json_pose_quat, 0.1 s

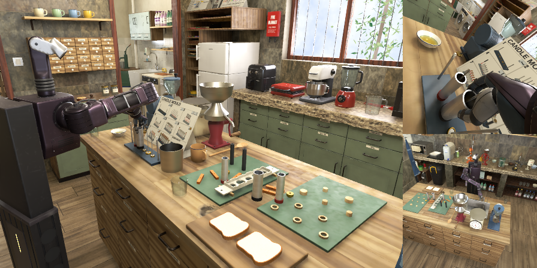R 566 53 1026, -1 2 -100, 96 29 0, 32, tips 13 16 104, 20 61 105, 5 60 105, -8 35 47, -18 35 43. Base. Camera -520 -1079 1537, 79 52 -33, 54 -84 -1
{"arm": {"position": [0.566, 0.053, 1.026], "rotation": [0.009, -0.595, -0.804, -0.005], "gripper": 0.032, "thumb": [0.013, 0.016, 0.104], "index": [0.020, 0.061, 0.105], "middle": [0.005, 0.060, 0.105], "ring": [-0.008, 0.035, 0.047], "little": [-0.018, 0.035, 0.043]}, "base": [0.000, 0.000, 0.000]}

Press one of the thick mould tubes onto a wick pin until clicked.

{"arm": {"position": [0.567, 0.053, 1.029], "rotation": [0.009, -0.595, -0.804, -0.004], "gripper": 0.017, "thumb": [0.017, 0.051, 0.091], "index": [0.018, 0.042, 0.099], "middle": [0.005, 0.044, 0.098], "little": [-0.018, 0.036, 0.043]}}
